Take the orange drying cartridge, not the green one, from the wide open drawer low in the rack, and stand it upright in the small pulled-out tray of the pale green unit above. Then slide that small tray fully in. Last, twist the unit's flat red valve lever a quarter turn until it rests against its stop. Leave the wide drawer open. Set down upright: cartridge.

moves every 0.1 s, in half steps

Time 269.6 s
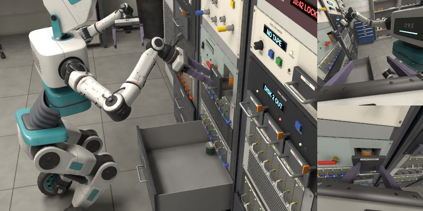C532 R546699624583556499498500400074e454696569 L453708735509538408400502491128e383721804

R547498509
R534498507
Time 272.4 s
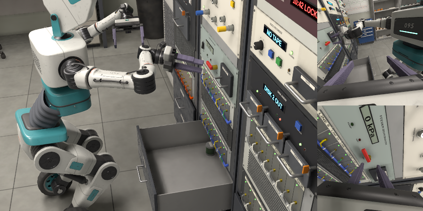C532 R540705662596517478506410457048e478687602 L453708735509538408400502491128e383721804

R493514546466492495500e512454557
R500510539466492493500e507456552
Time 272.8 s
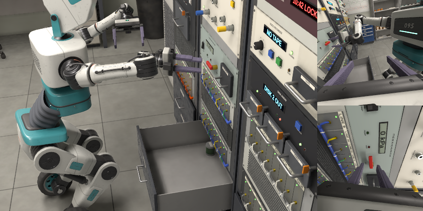C532 R539707670598507480503402479048e480677613 L453708735509538408400502491128e383721804

R529498510471492496500e493460526
R536498507479496496500e494466520
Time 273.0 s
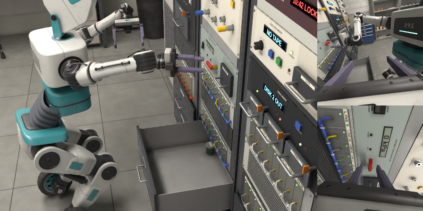C532 R542707672598503483501400492048e479673616 L453708735509538408400502491128e383721804

R539500508487498499500e497482517
R532500508
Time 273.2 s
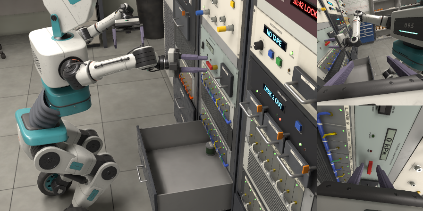C532 R547707673599500484500400500048e479670618 L453708735509538408400502491128e383721804

R523500503
R511500502500498500500
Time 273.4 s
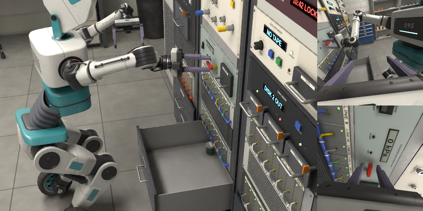C532 R550707673599500484500400500048e479671619 L453708735509538408400502491128e383721804

R502500502
hold
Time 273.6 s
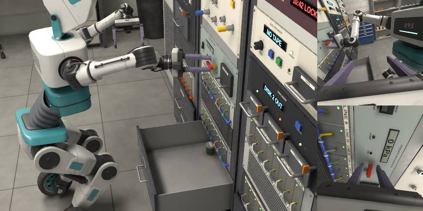C532 R550707673599500485500400500048e479671618 L453708735509538408400502491128e383721804

hold
R500500500500500500460
R500500500500500500460
R500500500500500500460
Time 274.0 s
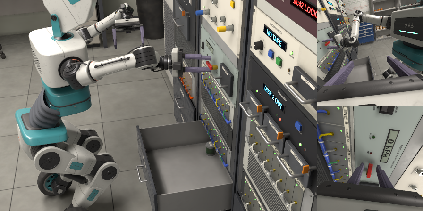C532 R550707673599500485500400500040e479671618 L453708735509538408400502491128e383721804

R500500500500500500460
hold
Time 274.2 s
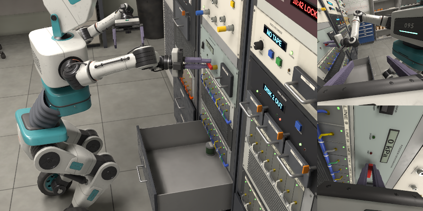C532 R550707673599500485500400500016e479671618 L453708735509538408400502491128e383721804

hold
R500498500506500501500
R500492500517500505500
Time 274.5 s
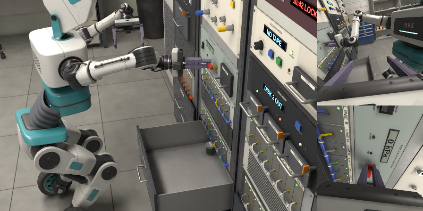C532 R550707673599500485500400500016e479671618 L453708735509538408400502491128e383721804

R500486500530500506500
R500478498542500507500
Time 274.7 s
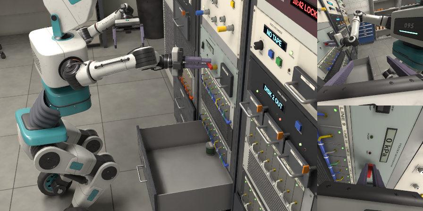C532 R550706673599503485502400493016e479671617 L453708735509538408400502491128e383721804

R501476496547500509500
R501474494547500509500
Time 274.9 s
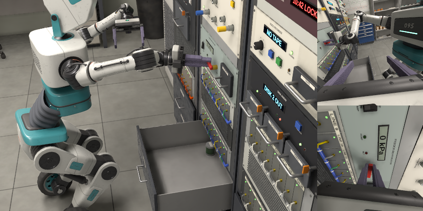C532 R550705673599507485504402482016e478671614 L453708735509538408400502491128e383721804

R502474491545500509500
R502474489545500509500
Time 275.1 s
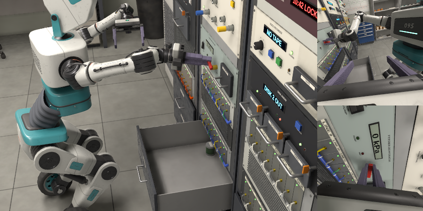C532 R551704673598513487508407464016e477672610 L453708735509538408400502491128e383721804

R503474487544500507500
R503476485542500507500e485500460
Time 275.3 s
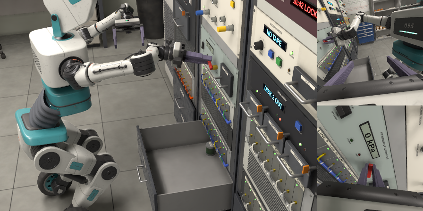C532 R551703672598517489510412453016e476673607 L453708735509538408400502491128e383721804

R503478483542500507500e485502458
R504478481544500507500e485508456
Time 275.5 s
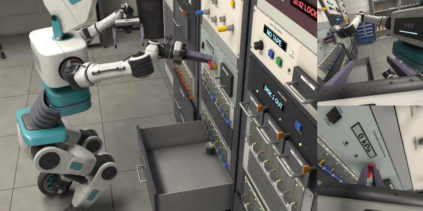C532 R551701671597522492513422439015e475673603 L453708735509538408400502491128e383721804

R504480481544500507500
R504482479542502507500
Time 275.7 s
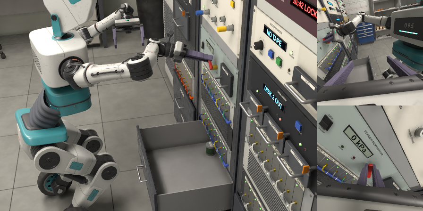C532 R551700670597526496515432428015e474674599 L453708735509538408400502491128e383721804

R503484477542502507500
R505484476544502507500
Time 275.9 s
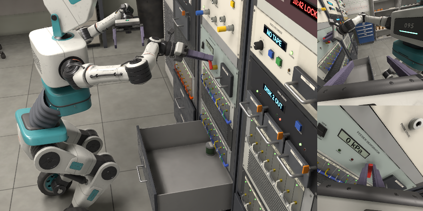C532 R551699669596529499516443419015e473675596 L453708735509538408400502491128e383721804

R505486474544502507500
R505488474542502507500
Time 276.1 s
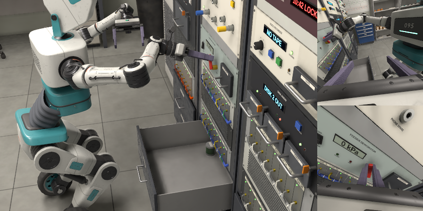C532 R551698668595531504518456412015e471677592 L453708735509538408400502491128e383721804

R505490474542502507500
R504492473544502507500
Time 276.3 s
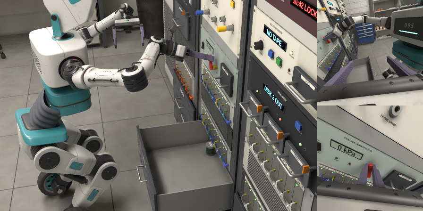C532 R552698667594533508519470407015e469679588 L453708735509538408400502491128e383721804

R504494473544502507500
R506496472542502507500e473516461
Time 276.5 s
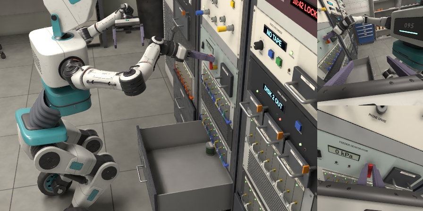C532 R552698666593534512519481404015e467681585 L453708735509538408400502491128e383721804

R504498473540502508500e471512461
R505500474534502507500
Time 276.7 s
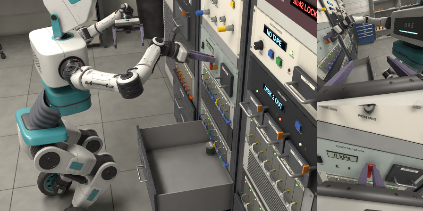C532 R552697664592534517520494402016e465682581 L453708735509538408400502491128e383721804

R504500479524502505500
R504500481517502503500
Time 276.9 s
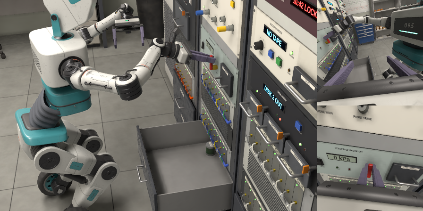C532 R552697664592534519520501402016e464682580 L453708735509538408400502491128e383721804

hold
hold
R501500487511500502539
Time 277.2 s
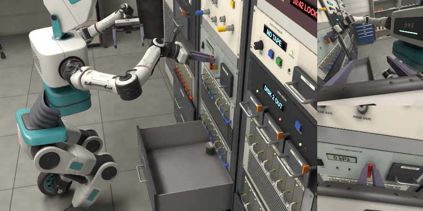C532 R552697664592534519519502402016e464682580 L453708735509538408400502491128e383721804

R498498492507500503500
R482492492
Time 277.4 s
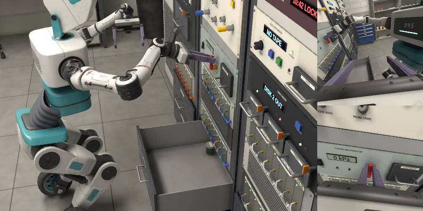C532 R552697663592534518519501402020e464682581 L453708735509538408400502491128e383721804

R461486490507500503500
R443484490
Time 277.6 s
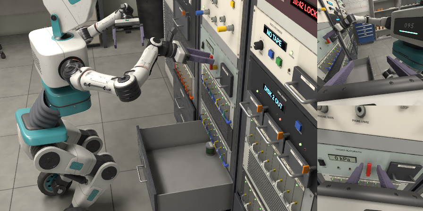C532 R548695662592534519519503402055e463683579 L453708735509538408400502491128e383721804

R432480488
R438478486
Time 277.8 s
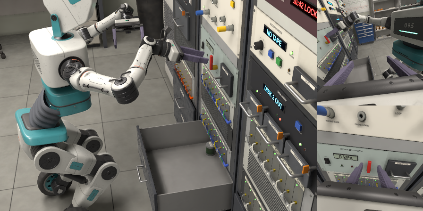C532 R543694661592534519519504402055e460683576 L453708735509538408400502491128e383721804

R453484489500500500500
R470492494
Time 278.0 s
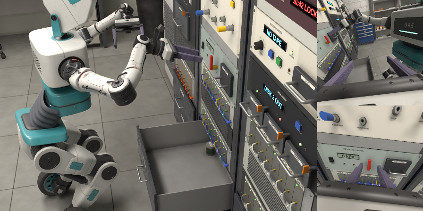C532 R535691659592534520519504402055e459683574 L453708735509538408400502491128e383721804

R483494497
R492496500
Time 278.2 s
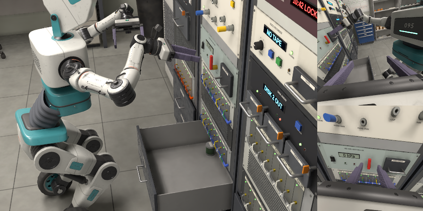C532 R533690659592534519519504402055e458683574 L453708735509538408400502491128e383721804

R498500500
hold
